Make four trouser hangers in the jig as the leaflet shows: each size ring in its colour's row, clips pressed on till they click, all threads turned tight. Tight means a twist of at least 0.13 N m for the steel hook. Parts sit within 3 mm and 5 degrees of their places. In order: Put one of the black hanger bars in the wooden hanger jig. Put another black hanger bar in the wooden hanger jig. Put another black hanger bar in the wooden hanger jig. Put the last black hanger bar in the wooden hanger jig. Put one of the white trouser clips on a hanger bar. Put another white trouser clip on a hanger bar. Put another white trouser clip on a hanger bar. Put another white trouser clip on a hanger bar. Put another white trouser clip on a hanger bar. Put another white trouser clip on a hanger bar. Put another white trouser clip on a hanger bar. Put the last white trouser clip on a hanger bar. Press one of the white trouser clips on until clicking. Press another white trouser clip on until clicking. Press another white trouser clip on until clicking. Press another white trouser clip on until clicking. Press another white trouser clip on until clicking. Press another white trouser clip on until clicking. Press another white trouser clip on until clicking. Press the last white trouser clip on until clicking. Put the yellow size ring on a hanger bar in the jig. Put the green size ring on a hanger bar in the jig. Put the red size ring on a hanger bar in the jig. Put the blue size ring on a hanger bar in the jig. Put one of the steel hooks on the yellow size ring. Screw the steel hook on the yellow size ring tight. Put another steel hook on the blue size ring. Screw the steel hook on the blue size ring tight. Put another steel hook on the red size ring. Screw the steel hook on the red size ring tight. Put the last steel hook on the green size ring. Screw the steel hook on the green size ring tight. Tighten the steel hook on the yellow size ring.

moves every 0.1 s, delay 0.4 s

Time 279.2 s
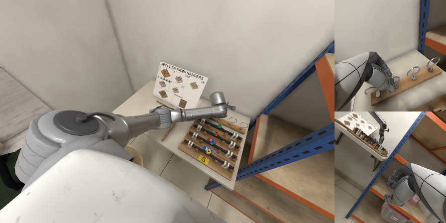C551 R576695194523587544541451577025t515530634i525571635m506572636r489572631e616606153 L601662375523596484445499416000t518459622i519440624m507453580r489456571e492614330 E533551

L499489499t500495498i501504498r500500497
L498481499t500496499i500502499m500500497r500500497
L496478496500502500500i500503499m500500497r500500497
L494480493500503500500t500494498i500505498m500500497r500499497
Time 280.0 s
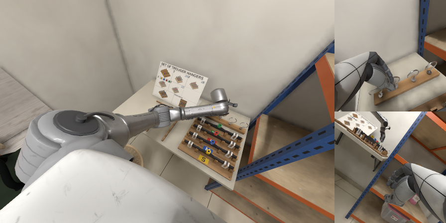C551 R576695194523587544541451577025t515530634i525571635m506572636r489572631e616606153 L600655374523596484444500417000t519456622i520443623m507453574r489456566e490613331 E533551

L481474469500513500500t501489495m500500498r500499498e476498511
L476477463500515500500t501488495i502510495m500500497
L473483458499517500500t501488494i501511494r500499498
L473490456499518500500t501488494m500499498
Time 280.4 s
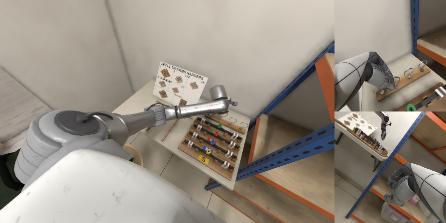C551 R576695194523587544541451577025t515530634i525571635m506572636r489572631e616606153 L596647368521596482437500422000t519456622i520444623m507452572r489455563e485614333 E533551

L473496456499519500500t501488494
L472498456499519501500t501488494
L472499455499519501500t501488494
L472500455499519500500t501488494
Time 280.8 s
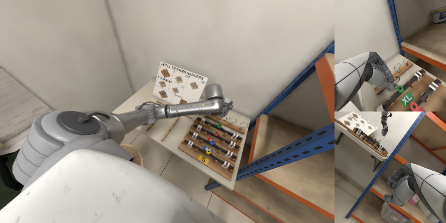C551 R576695194523587544541450577025t515530634i525571635m506572636r489572631e616607153 L586639352518596479422501438000t519456623i519444624m507452569r489454561e474615337 E533551

L472500455499518500500t501488494
L472499455499518500500t501488494
L474499458499518500500t501488494e484496504
L477500463499516501500t501488494
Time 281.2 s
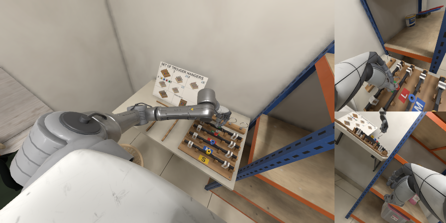C551 R576695194523587544541451577025t515530634i525571635m506572636r489572631e616606153 L575638332511596475408500461000t519456623i520444624m507451568r489453561e463617337 E533551

L482500471499512501500t501488494
L488500480499508500500t501488494
L493499490t501488494
L497499497t501488494
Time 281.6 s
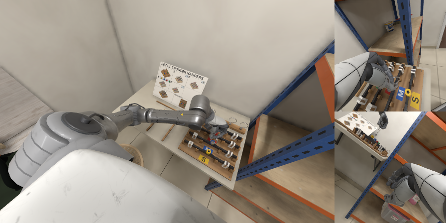C551 R576695194523587544541450577025t515530634i525571635m506572636r489572631e616606153 L564638314505596473401501485000t519456623i520444624m507451568r489453561e454617337 E533551

Lt501488494
Lt501488494i502510495
Lt501488494
Lt501488494
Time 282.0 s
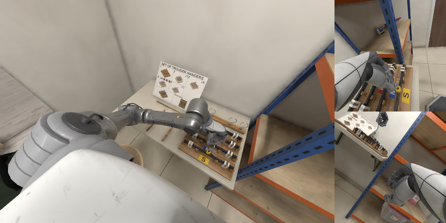C551 R576695194523587544541450577025t515530634i525571635m506572636r489572631e616606153 L560638307502596473400500495000t519456623i520444624m507451568r489453561e451617337 E533551

Lt501488494
Lt501488494
Lt501488494
Lt501488494
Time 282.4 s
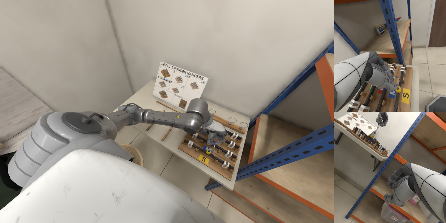C551 R576695194523587544541451577025t515530634i525571635m506572636r489572631e616606153 L560638307502596472400500495000t519456623i520444624m507451568r489453561e451617337 E533551

Lt501487494
Lt501487494
Lt501487494
Lt501488494
L499501500t501488494
L500503501t501488494
L499505500500501501500t501487494
L499505500t501487494
L499504500500500500500t501487494
L498503500t501488494
L498502499t501488494
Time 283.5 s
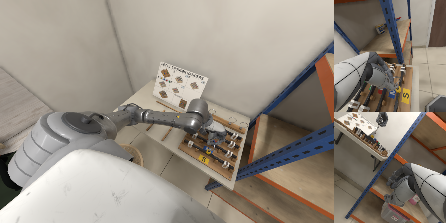C551 R576695194523587544541451577025t515530634i525571635m506572636r489572631e616606153 L560639308502596472400500495000t519456623i520444624m507451568r489453561e451617337 E533551

L498501500t501488494
L499501500t501487494
L499501500t501487494
L499501499t501487494
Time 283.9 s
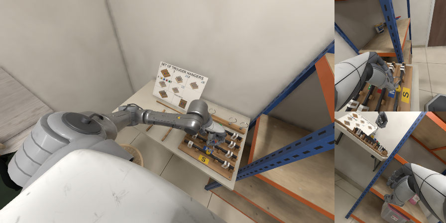C551 R576695194523587544541451577025t515530634i525571635m506572636r489572631e616606153 L560641308501596472400499495000t519455623i520444624m507451568r489453561e451617337 E533551

L498501499t501488493
Lt501488493
Lt501487493
L499499500t501487494
